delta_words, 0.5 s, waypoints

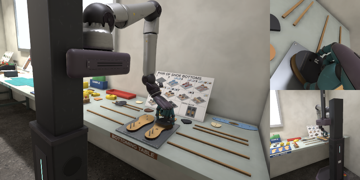R 183 333 767, 0 100 -1, 79 0 -61, 48, tips 15 9 124, 15 101 125, 6 44 70, -10 40 62, -22 40 55. Base. Camera 378, 2 23 97, 100 -7 0

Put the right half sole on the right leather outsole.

R down 11 away 1 tipleft 1 close 14t500505500i500496501m500500501r500500501l500500500
